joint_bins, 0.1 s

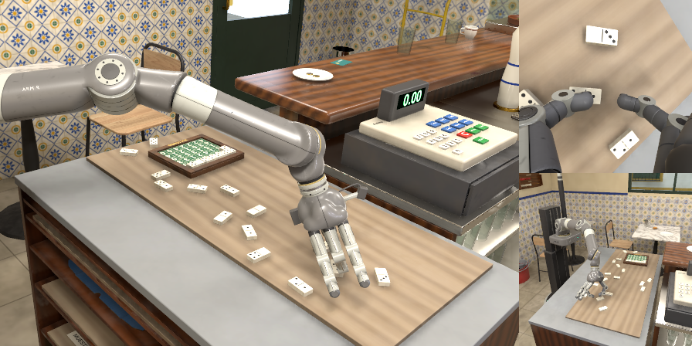R joints 14 76 -48 43 29 57 60, 788 -469 50, 26 -34 -90, -51 -84 17, 31, tips 0 -28 158, 30 124 157, 0 26 160, -30 125 157. Torso joints 827. Base. Camera 81 -1200 738, 49 75 -44, 85 -52 7

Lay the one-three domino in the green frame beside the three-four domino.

128 130 129 128 129 126 129 52 128 128 128 128 128 128 128 128 128 128 128 128 128 128 128 128
